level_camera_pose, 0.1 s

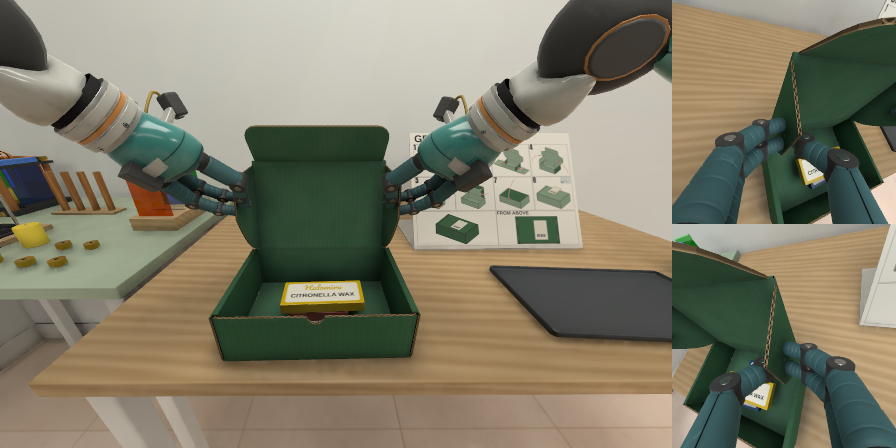R 93 108 331, -41 70 58, 91 27 31, 0, tips 0 -8 145, 12 6 146, -12 7 145. L -148 104 321, 37 69 62, 93 -27 -26, 0, tips 0 9 146, 12 -5 146, -12 -6 145. Base. Head 0 24. Camera 1063, 0 40 92, 100 0 0
R523527333459570558591527531000t500500500i500500500m500500500 L463526330537569562593473474000t500500500i500500500m500500500 B500500500 E500500

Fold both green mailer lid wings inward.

R520528332464569563593531518000t500524485i500483490m500481491 L466527330531568567594469489000t500474484i500520490m500518491
